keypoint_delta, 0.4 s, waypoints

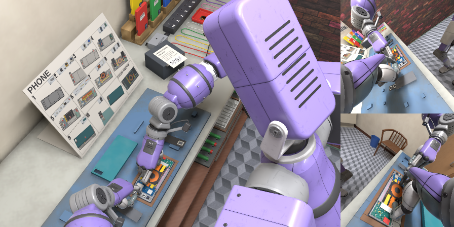R -56 1036 591, 0 100 -2, -44 -2 -90, 35, tips 15 13 110, 15 82 111, 6 44 74, -10 40 66. L -135 1009 465, -2 100 -3, -47 -4 -88, 0, tips 33 -78 94, 29 -110 121, 5 -40 64, -10 -38 59. Base. Camera 1057, 0 78 63, 100 0 0

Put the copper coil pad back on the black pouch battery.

R511482520499500498503501506t501500500i500500500m500500500r500500500 L501500503t500499500i500500500m500500500r500500500 B500500500
